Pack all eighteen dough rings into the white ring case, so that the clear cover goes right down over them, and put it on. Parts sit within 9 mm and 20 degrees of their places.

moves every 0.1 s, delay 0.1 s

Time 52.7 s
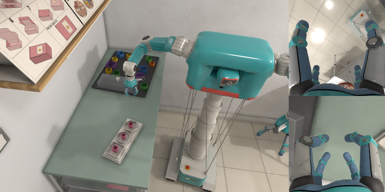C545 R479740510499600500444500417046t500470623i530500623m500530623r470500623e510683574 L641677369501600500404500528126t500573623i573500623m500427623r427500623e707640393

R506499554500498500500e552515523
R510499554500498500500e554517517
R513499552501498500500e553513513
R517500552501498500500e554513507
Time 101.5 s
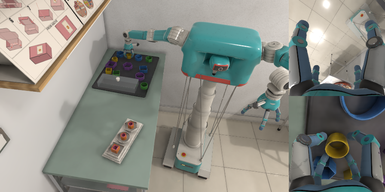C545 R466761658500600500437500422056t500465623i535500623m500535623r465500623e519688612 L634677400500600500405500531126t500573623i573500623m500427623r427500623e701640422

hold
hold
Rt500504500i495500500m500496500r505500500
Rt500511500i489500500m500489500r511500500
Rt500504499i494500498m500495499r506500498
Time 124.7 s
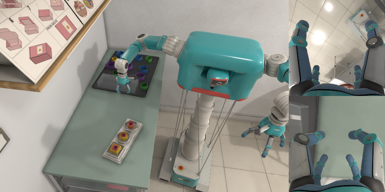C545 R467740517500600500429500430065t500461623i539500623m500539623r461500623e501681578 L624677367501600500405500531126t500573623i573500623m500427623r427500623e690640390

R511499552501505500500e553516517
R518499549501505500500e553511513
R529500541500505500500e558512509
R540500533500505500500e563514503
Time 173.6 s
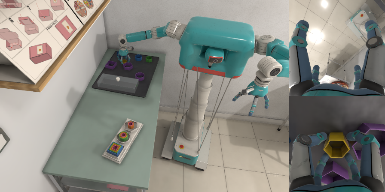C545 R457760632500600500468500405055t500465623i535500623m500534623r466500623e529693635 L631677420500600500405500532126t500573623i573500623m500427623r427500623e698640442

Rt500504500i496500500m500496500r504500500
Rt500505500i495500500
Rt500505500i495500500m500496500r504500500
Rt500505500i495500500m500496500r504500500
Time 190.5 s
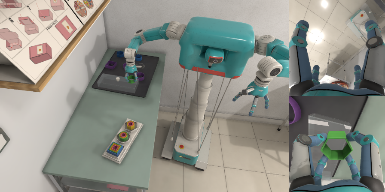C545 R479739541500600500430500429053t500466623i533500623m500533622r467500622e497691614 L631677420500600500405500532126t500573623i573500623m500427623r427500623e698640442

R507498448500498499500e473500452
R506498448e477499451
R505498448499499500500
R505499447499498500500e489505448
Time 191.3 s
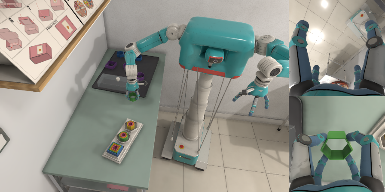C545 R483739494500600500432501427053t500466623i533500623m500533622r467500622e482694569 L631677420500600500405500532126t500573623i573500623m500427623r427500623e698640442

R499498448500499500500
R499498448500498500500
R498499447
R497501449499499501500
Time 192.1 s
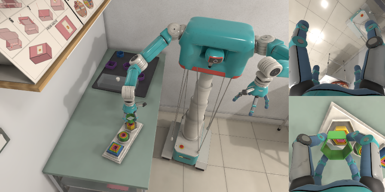C545 R481743452500600501434501425053t500466623i533500623m500533622r467500622e493691524 L631677420500600500405500532126t500573623i573500623m500427623r427500623e698640442

R499507498
hold
R500499501
hold
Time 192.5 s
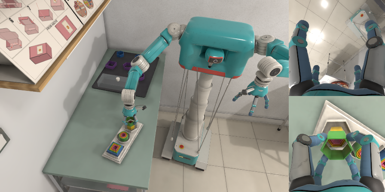C545 R480745450500600500434500425053t500466623i533500623m500533622r467500622e496691520 L631677420500600500405500532126t500573623i573500623m500427623r427500623e698640442

R500499501500499500500
R501501502499498500500
R501504502499497500500
R500507502
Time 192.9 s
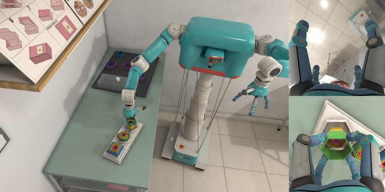C545 R480746450500600500436500423053t500466623i533500623m500533622r467500622e496691521 L631677420500600500405500532126t500573623i573500623m500427623r427500623e698640442

R500511501
R501514501500501500500
R501515501499502500500
R501513501
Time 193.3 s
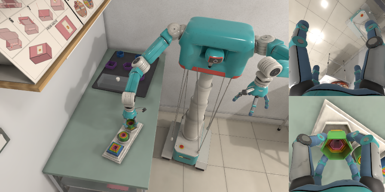C545 R480752450500600500436500423053t500466623i533500623m500533622r467500622e497693521 L631677420500600500405500532126t500573623i573500623m500427623r427500623e698640442

R500510501500501500500
R500505501
hold
hold
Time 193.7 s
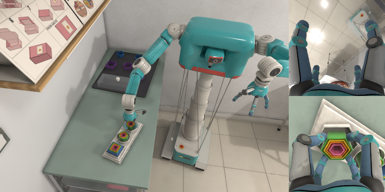C545 R480756450500600500435500424053t500466623i533500623m500533622r467500622e499694520 L631677420500600500405500532126t500573623i573500623m500427623r427500623e698640442

Rt500508498i488501497m500488497r512501497
Rt500503499i496500499m500496499r504500499
Rt500499500i501500500m500501500r499500500
R500497501t500498500i502500500m500502500r498500500
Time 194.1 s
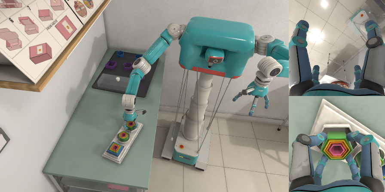C545 R480756450500600499435500424054t500466623i533500623m500533623r466500623e499694520 L631677420500600500405500532126t500573623i573500623m500427623r427500623e698640442

R500491501t500497500i503500500m500503500r497500500
R500483501t500496500i504500500m500504500r496500500
R499471505t500491500i510500500m500510500r490500500
R497464513
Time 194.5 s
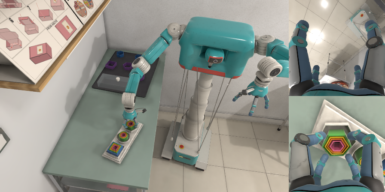C545 R480751450500600499435500424062t500462623i537500623m500537623r463500623e498693521 L631677420500600500405500532126t500573623i573500623m500427623r427500623e698640442

R494470528
R491481543
R489490550
R488496552e481501551
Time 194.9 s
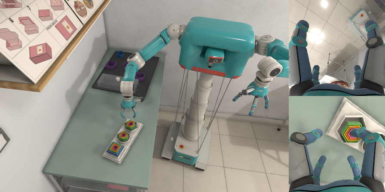C545 R477740464500600499435499424076t500455623i545500623m500545623r455500623e489693533 L631677420500600500405500532126t500573623i573500623m500427623r427500623e698640442

R489499552
R489499552
R489499551500501499500
R488499552
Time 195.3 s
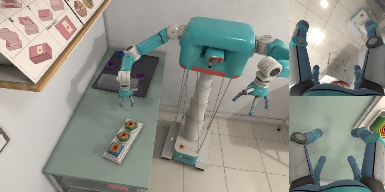C545 R472740487500600499435499424076t500455623i545500623m500545623r455500623e482693556 L631677420501600500405500532126t500573623i573500623m500427623r427500623e698640442

R488499552
R488499551
R489499551
R489499552
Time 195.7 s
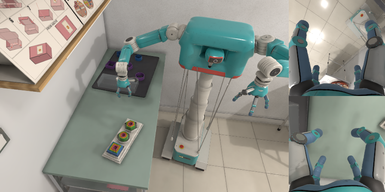C545 R467740509500600499434500425076t500455623i545500623m500545623r455500623e480688578 L631677420501600500405500532126t500573623i573500623m500427623r427500623e698640442

R488499552501501500500
R488499552
R489499552
R489499552
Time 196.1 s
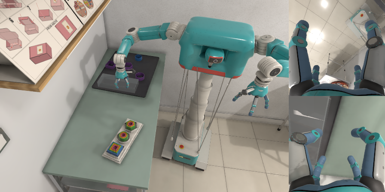C545 R462740532500600500434500425076t500455623i545500623m500545623r455500623e483680599 L631677420501600500405500532126t500573623i573500623m500427623r427500623e698640442

R488499552
R488499552500501500500
R489499552
R489499552
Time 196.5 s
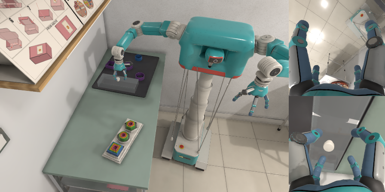C545 R457740555501600499434500425076t500455623i545500623m500545623r455500623e491674615 L631677420501600500405500532126t500573623i573500623m500427623r427500623e698640442

R489500552
R489500551
R488499551e522504519
R488499551e524513516
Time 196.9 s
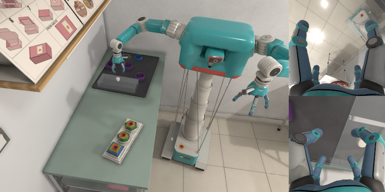C545 R452740577501600499434500425076t500455623i545500623m500545623r455500623e501672627 L631677420501600500405500532126t500573623i573500623m500427623r427500623e698640442

R489500552501500501500e523518512
R489500551e518513509
R489499551e514511506
R489499551500501500500e511506505
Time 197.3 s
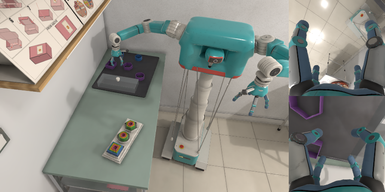C545 R447740600500600500434500425076t500455623i545500623m500545623r455500623e510678633 L631677420500600500405500532126t500573623i573500623m500427623r427500623e698640442

R489500551e506499504
R489500551
R489500551
R489502549
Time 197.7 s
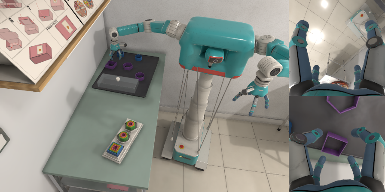C545 R442740622501600499433500426076t500455623i545500623m500545623r455500623e513678634 L631677420500600500405500532126t500573623i573500623m500427623r427500623e698640442

R490509543
R492515536
R495516522
R498515509
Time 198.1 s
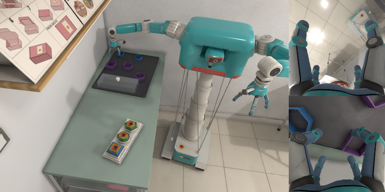C545 R438745640501600499433500426076t500455623i545500623m500545623r455500623e509678632 L631677420500600500405500532126t500573623i573500623m500427623r427500623e698640442

R499508503
R500502501
R500499500501500500500
hold
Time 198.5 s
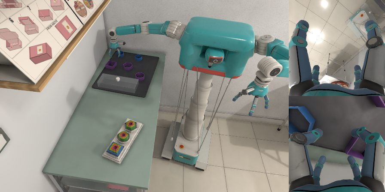C545 R437748641500600500433500426076t500455623i545500623m500545623r455500623e508680630 L631677420500600500405500532126t500573623i573500623m500427623r427500623e698640442

B499500500
B490500500
B475500500
B463500500
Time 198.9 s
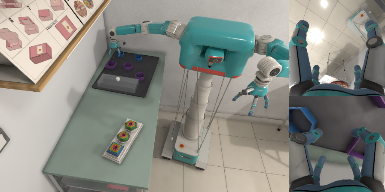C545 R438748643501600501433501426076t500455623i545500623m500545623r455500623e508680632 L632677422501600501405500532126t500573623i573500623m500427623r427500623e699640443

B456500500
B456500500
B464500500
B478500500
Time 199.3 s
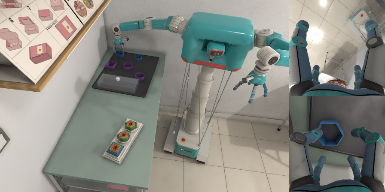C545 R445748662500600500433500426076t500455623i545500623m500545623r455500623e514680649 L638676442500600500405500532126t500573623i573500623m500427623r427500623e704640460

hold
hold
hold
R501499501
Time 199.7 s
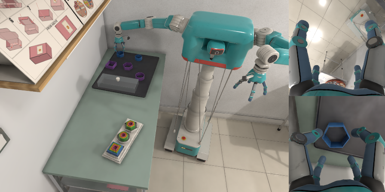C545 R446748665500600500433500426076t500455623i545500623m500545623r455500623e516680654 L639677444501600500405500532126t500573623i573500623m500427623r427500623e706640466

hold
hold
hold
hold
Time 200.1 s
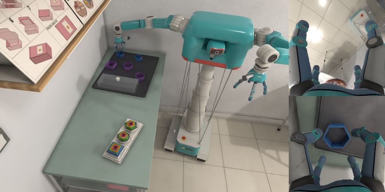C545 R446748665500600500433500426076t500455623i545500623m500545623r455500623e516680654 L639677444500600500405500532126t500573623i573500623m500427623r427500623e706640466

hold
hold
R500505501
R500513501
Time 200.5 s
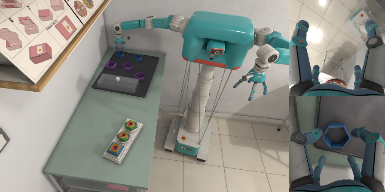C545 R446749665500600500433500426076t500455623i545500623m500545623r455500623e516680654 L639677444500600500405500532126t500573623i573500623m500427623r427500623e706640466

R500520501
R500523501
R500520500
R500514500
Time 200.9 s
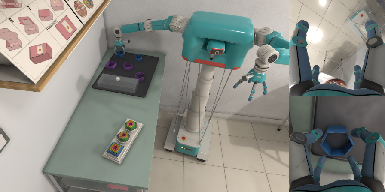C545 R446758665501600500433500426076t500455623i545500623m500545623r455500623e514684650 L639677444500600500405500532126t500573623i573500623m500427623r427500623e706640466

R501506500
R501501500
hold
R500499501
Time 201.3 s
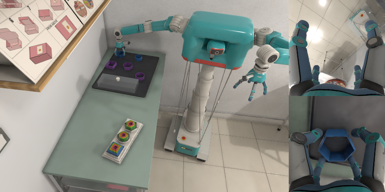C545 R446760665500600500433500426076t500455623i545500623m500545623r455500623e513686649 L639677444500600500405500532126t500573623i573500623m500427623r427500623e706640466

hold
hold
Rt500504500i496500500m500496500r505500500
Rt500508500i493500500m500493500r508500500
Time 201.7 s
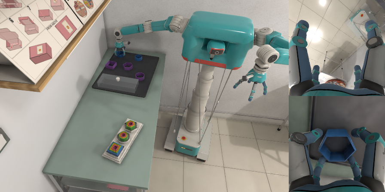C545 R446761665500600500433500426076t500455623i545500623m500545623r455500623e513686649 L639677444500600500405500532126t500573623i573500623m500427623r427500623e706640466

Rt500504500r506500500
Rt500502500i497500500m500497500r502500500
Rt500502500i495500500m500500501r504500500
R500498500t500504500m500495500r505500500
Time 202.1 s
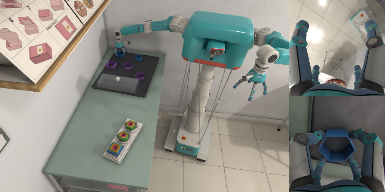C545 R446760665500600500433500426066t500460623i540500623m500540623r460500623e513686649 L639677444500600500405500532126t500573623i573500623m500427623r427500623e706640466

R500490500t500508499i488500498m500488498r512500498
R500480501t500512497i482500495m500481495r518500496
R500468501m500483496
R501459498
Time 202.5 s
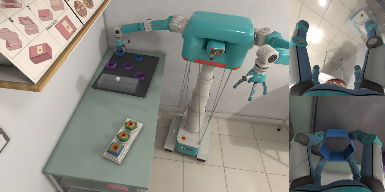C545 R446755666500600500433500426062t500462623i538500623m500538623r462500623e514684651 L639677444501600500405500532126t500573623i573500623m500427623r427500623e706640466

R505459484
R510466469
R514480458e516504509
R515491451e512513503
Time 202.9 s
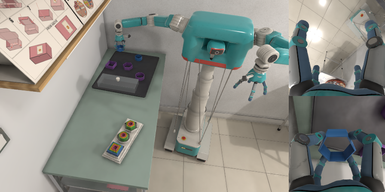C545 R449739656500600501433501426062t500462623i538500623m500538623r462500623e520677658 L639677444500600500405500532126t500573623i573500623m500427623r427500623e706640466

R515497448e508512500
R516498447
R516498447
R516499448
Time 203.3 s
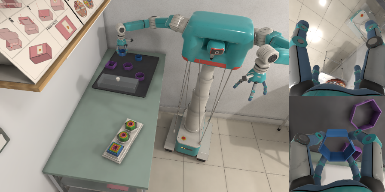C545 R456738633500600501433500426062t500462623i538500623m500538623r462500623e524682658 L639677444501600500405500532126t500573623i573500623m500427623r427500623e706640466

R515499449
R515499448499499499500
R516499448
R516499448e483504486
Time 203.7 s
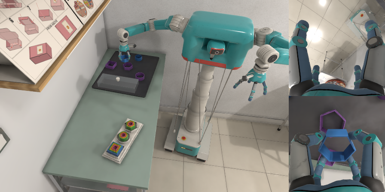C545 R462738610500600500433500425062t500462623i538500623m500538623r462500623e521686655 L639677444500600500405500532126t500573623i573500623m500427623r427500623e706640466

R516499448
R516499449
R516498449
R516498449500499500500
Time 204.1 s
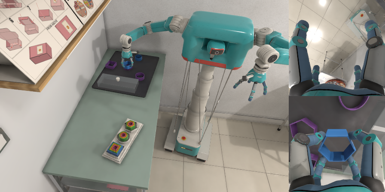C545 R470738587500600500433500425062t500462623i538500623m500538623r462500623e513688647 L639677444500600500405500532126t500573623i573500623m500427623r427500623e706640466

R515499449
R516499448
R516498448e478505463
R516498449e478502461
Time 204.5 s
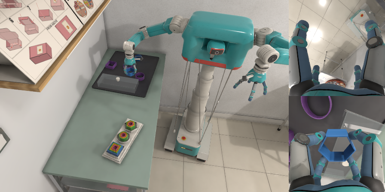C545 R477738564500600501434500425062t500462623i538500623m500538623r462500623e503693633 L639677444500600500405500532126t500573623i573500623m500427623r427500623e706640466

R516498449e477497459
R516499448e481500456
R516499448e487506452
R517498449499499499500e489502452
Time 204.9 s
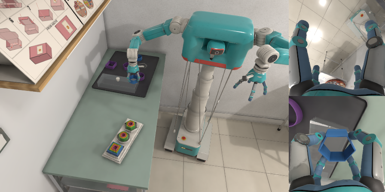C545 R483738541500600501434500425062t500462623i538500623m500538623r462500623e494693615 L639677444500600500405500532126t500573623i573500623m500427623r427500623e706640466

R516498449e492502451
R516498449
R517499448
R516500449
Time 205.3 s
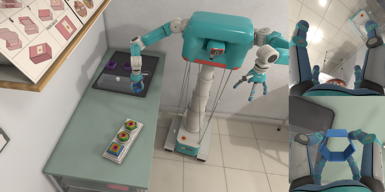C545 R490738518501600500434501425062t500462623i538500623m500538623r462500623e491695592 L639677444500600500405500532126t500573623i573500623m500427623r427500623e706640466

R515505454
R513511462500499501500
R509513475
R504512488499500500500
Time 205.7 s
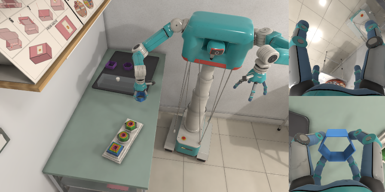C545 R496742499500600501435501424062t500462623i538500623m500538623r462500623e495698572 L639677444500600500405500532126t500573623i573500623m500427623r427500623e706640466

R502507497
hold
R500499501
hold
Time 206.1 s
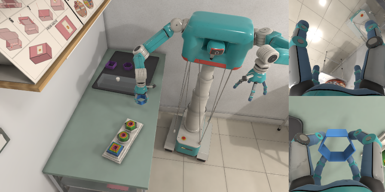C545 R497745497500600500435500424062t500462623i538500623m500538623r462500623e497700569 L639677444500600500405500532126t500573623i573500623m500427623r427500623e706640466

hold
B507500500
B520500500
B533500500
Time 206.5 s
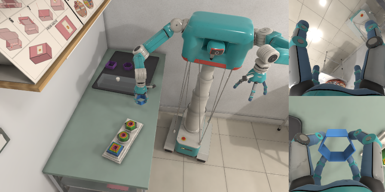C545 R496745496500600499435500424062t500462623i538500623m500538623r462500623e496700568 L639676443500600500405500532126t500573623i573500623m500427623r427500623e706640464

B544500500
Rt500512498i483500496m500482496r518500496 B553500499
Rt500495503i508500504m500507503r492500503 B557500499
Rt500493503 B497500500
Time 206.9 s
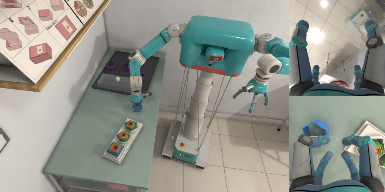C545 R489745475500600500435500424036t500473621i522500619m500523619r478500619e490700550 L632677422500600500405500532126t500573623i573500623m500427623r427500623e700640447

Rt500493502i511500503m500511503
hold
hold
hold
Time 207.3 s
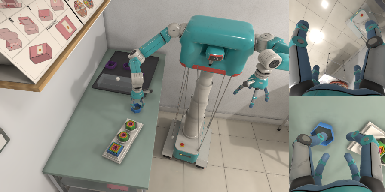C545 R492742486499600497435497424055t500466623i534500623m500534623r466500623e489700555 L636673434499600497405500532126t500573623i573500623m500427623r427500623e703639448

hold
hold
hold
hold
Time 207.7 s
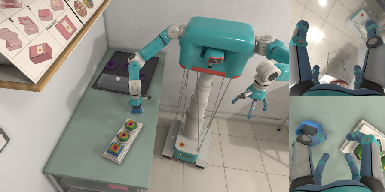C545 R489748472501600502435503424055t500465623i534500623m500534623r466500623e491700550 L630681418502600503405500532126t500573623i573500623m500427623r427500623e699641447

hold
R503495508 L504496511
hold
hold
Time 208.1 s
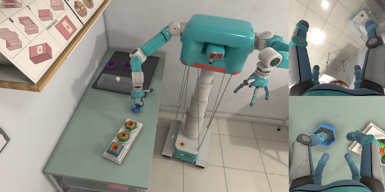C545 R492743483500600498435499424055t500465623i534500623m500534623r466500623e490700553 L635675430500600498405500532126t500573623i573500623m500427623r427500623e701639448

R499501495
hold
Rt500499500i502500500m500501500r498500500
R500498507500499500500t500490500i510500500m500510500r490500500
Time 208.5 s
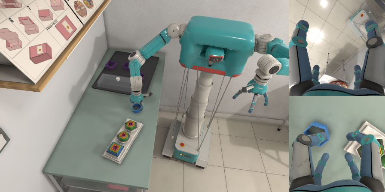C545 R491745480500600499435500424055t500465623i534500623m500534623r466500623e490700552 L633677427500600500405500532126t500573623i573500623m500427623r427500623e701640448

R497504502501497500500t500489500i511500500m500511500r489500500
R497504511501495500500
R499500526500493500500
R500500533499492500500
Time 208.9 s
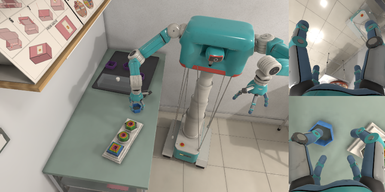C545 R490746483500600501439501421076t500455623i544500623m500544623r456500623e490700555 L633678425501600501405500532126t500573623i573500623m500427623r427500623e700640447

R499504528499492500500
R498506518500494501500
R499505512500496501500
R500502509499498500500
